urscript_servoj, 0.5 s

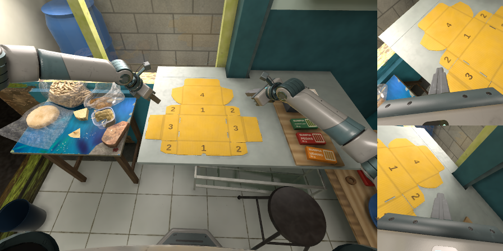R joints 45 43 -52 90 45 -47 -7, 790 -274 99, 68 26 -69, 60 -73 32, 0. L joints 90 36 -120 87 85 -31 13, 737 175 86, 34 -33 -88, -68 -73 1, 0. Torso joints 837. Base. Head 2 53. Camera 131 2 703, 60 2 -80, 3 -100 0
servoj([0.7804, 0.7486, -0.9100, 1.5622, 0.7825, -0.8267, -0.1232]) # right
rq_move(255) # right
servoj([1.5673, 0.6246, -2.0977, 1.5177, 1.4868, -0.5453, 0.2194]) # left
rq_move(255) # left
set_torso([0.837])
set_base([0.000, 0.000, 0.0000])
set_head([0.0332, 0.9268])

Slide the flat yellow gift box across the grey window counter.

servoj([0.7380, 0.7536, -0.8580, 1.5693, 0.9559, -0.9609, 0.0696]) # right
servoj([1.5238, 0.5863, -2.0889, 1.4492, 1.5058, -0.5087, 0.1548]) # left
set_base([0.000, 0.000, 0.0003])
set_head([0.0350, 0.9244])
